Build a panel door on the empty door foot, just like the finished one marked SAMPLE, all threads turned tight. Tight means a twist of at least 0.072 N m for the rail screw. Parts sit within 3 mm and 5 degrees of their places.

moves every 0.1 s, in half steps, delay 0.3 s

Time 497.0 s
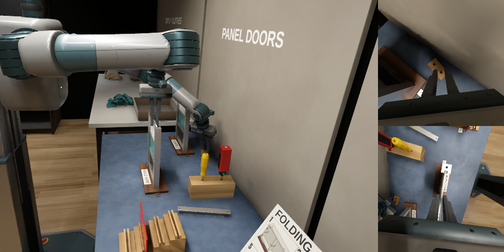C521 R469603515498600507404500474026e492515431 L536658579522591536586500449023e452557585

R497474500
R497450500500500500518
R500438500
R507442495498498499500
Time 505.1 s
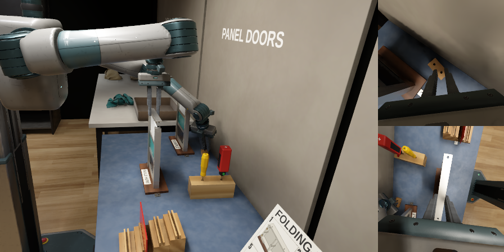C521 R468592518502600493403500474023e490508443 L536658579522591536586500449023e452557584

R497514510
R496514505
R496512505
R498510503504500501500
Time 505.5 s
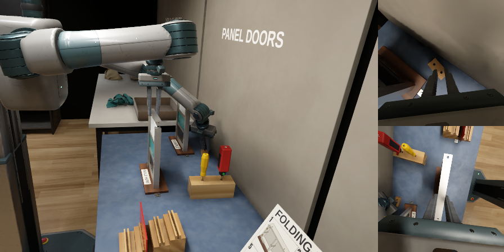C521 R467593520501600494403500474023e490509445 L536658579522591536586500449023e452557584

R497508500509500502500
R497508498510500503500
R498506496510500503500
R498506499
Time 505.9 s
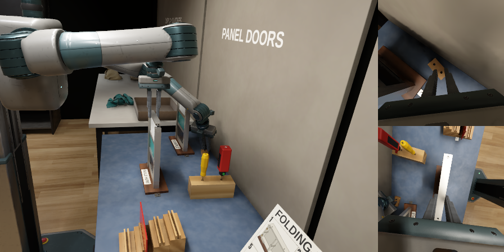C521 R467596521501600494403500474023e491511446 L536658579522591536586500449023e452557584

R498506499
hold
hold
hold
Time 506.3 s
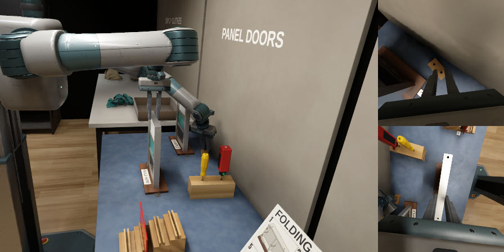C521 R467597521499600500403500474023e491514441 L536658579522591536586500449023e452557584

hold
L499510502500502500500
L501524506
L501532508
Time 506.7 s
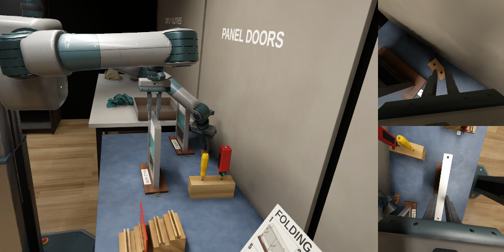C521 R467598521499600500404499474023e491514441 L536658579522591536586500449023e452557584

L501528506
L498516503
hold
hold
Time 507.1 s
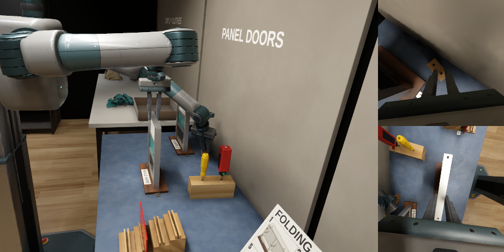C521 R467598521499600500404499474023e491514441 L537662580522591536586500448023e452559583

R497502500501500498521 L498498499500500500478
hold
hold
R498498499
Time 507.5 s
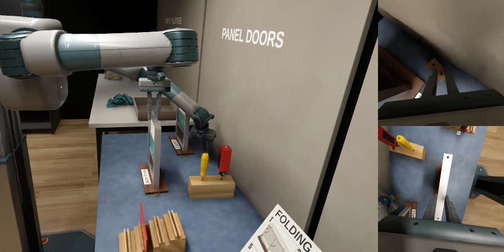C521 R467598521499600500403499474023e491514441 L537664580522591536586500448023e451561582

R498494499500500500520
R498474499e498480496
R501454498500498500500
R513446493500490500500
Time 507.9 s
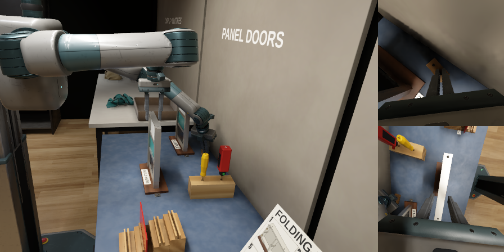C521 R467598521500600501404500474064e491514441 L537664580522591536586500448008e451561581

R528456487500480500500
R551468477500470500500
R572478470500462500500 L497494500
R584486464498456499500 L496478499
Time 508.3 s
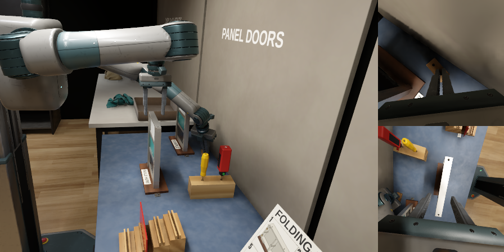C521 R469591520500600500404500471064e491510440 L537664580522591536586500448008e451561581

R585492463498454499500 L491456495
R584494464498454499500 L473430486
R586496466498456499500 L451412474
R586500466498456499500 L433402465502504501500
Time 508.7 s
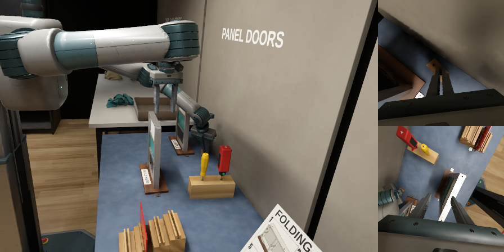C521 R484588514500600500416500446064e491510431 L537661580522591536585500448008e451559583

R586506466500456497500 L424398458500508503500
R582518468500456497500e500516480 L419396457501514506500
R578528469498456499500e501520488 L418394456499520507500
R576536471498456499500e502528491 L417394457501524508500
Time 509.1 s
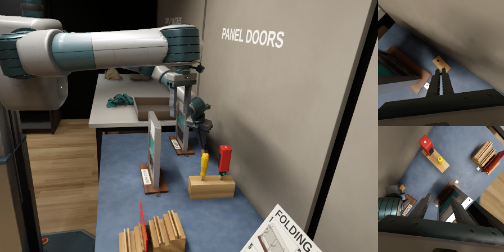C521 R497588509500600499431499427064e491511426 L529647575523590536585500447008e450550593

R576538471500454500500 L417394457501524508500
R578536469501454498500 L417398457501524508500
R580530469501454498500e501522498 L415398456501524508500e485428526
R582526468501456498500e503528502 L412402453501526506500e484430520
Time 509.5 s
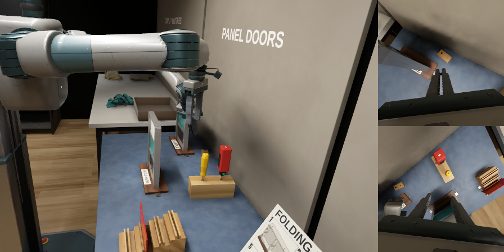C521 R512593504500600499453499412064e492515423 L515629567525591533577502437008e447536603

R583524466500456500500 L409406451499526502500
R580526466500456500500 L406412449498528499500
R580526466501456498500 L405416446497528498500
R573528471501458498500 L402418443498528496500
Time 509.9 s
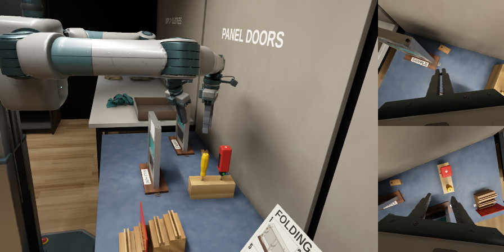C521 R528599498499600500483500401064e492521421 L498609558528592529565504424008e442520610

R563528475501462498500 L402420440498526496500
R541530484500474497500 L399426438498524496500
R520526490500486497500 L402434440500522497500e505446478
R505518497 L413454449e512460471
